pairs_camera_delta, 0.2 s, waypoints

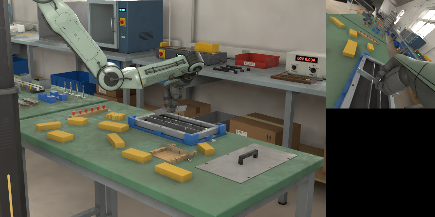R 36 -3 2042, -4 95 31, -49 -29 82, 0, tips 20 47 149, 31 64 150, 8 65 150, -13 52 67. Base. Camera 624, 0 -97 -26

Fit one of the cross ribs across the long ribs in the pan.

position x=-10 y=-2 z=+45 rotation rx=+0.3 ry=-11.8 rz=-3.1 thumb thumb_x=+2 thumb_y=+19 thumb_z=-7 index index_x=-3 index_y=-10 index_z=-4 middle middle_x=-1 middle_y=-7 middle_z=-3 ring ring_x=+0 ring_y=+0 ring_z=+0 | base forward=+0 left=+0 turn_left=+0.0
